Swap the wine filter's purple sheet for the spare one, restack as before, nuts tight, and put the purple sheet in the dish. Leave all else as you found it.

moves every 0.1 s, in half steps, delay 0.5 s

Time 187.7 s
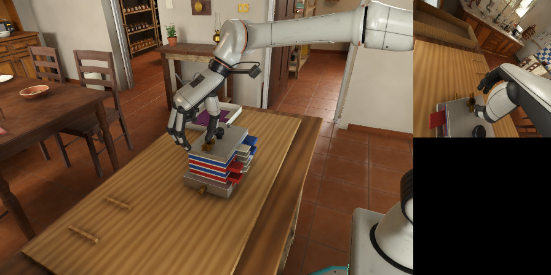C531 R490596407499600500406499465046t519535676i534602678m509602678r486557594l470555584e609527371

R457500547500518502500t502506499
R487498563500518502500t500506499
R519498565502518502500t497505499
R548498545502518502500t495501500
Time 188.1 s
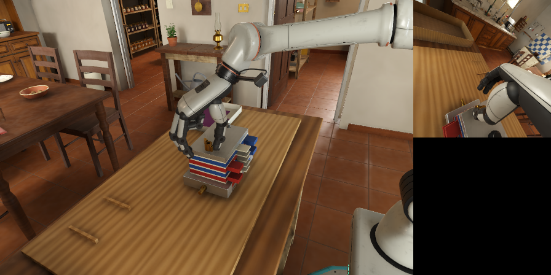C531 R488596397499600500402499480055t520525677i534602678m509602678r486557594l470555584e612526367

R566500517502518502500t494498500
R559500482502516502500t496495500
R539500455500516500500t498494501
R506500444500518498500t500494501
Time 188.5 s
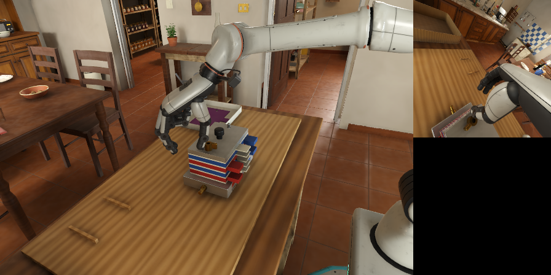C531 R481596407500600500400500494048t526533676i534602678m509602678r486557594l470555584e608527370

R477498448500518498500t502495501
R453500473500518498500t504498500
R441500504500518500500t505501500
R452500538500518500500t504504500
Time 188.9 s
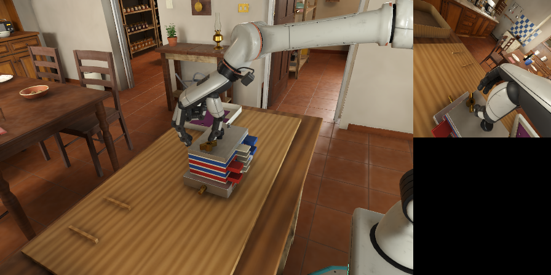C531 R492596409498600500400498508047t519534676i534602678m509602678r486557594l470555584e620525364

R478500560500518500500
R513498564500518502500t500507499
R545498553502516502500t497505499
R563498525502516502500t495502500
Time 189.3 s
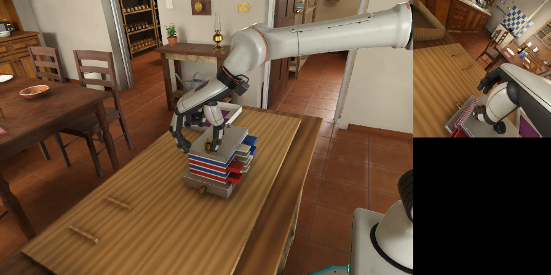C531 R486596401500600500402499522055t519525677i534602678m509602678r486557594l470555584e615526365

R566500493502518500500t495498500
R546500462502518500500t496496501
R520500442500516500500t498494501
R487500446500516498500t500494501
